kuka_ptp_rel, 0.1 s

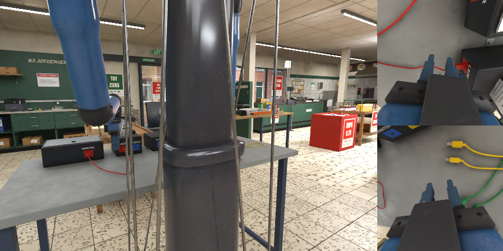R joints 30 -1 108 23 -95 -23, 455 -331 98, 34 24 -91, 0 -97 -26, 32. L joints -18 19 82 0 -95 92, 551 68 77, 10 -3 -99, 96 -26 10, 28. Torso joints 803. Base. Camera -471 228 320, 86 -48 -15, -49 -87 -1

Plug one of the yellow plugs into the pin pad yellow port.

R: PTP_REL {A1 0.07, A2 0.02, A3 -0.04, A4 0.03, A5 -0.01, A6 -0.06}
L: PTP_REL {A1 -0.05, A2 0.01, A3 0.00, A4 -0.03, A5 -0.01, A6 0.05}
SET_base({forward -0.1, left -12.0, turn_left 0.00})
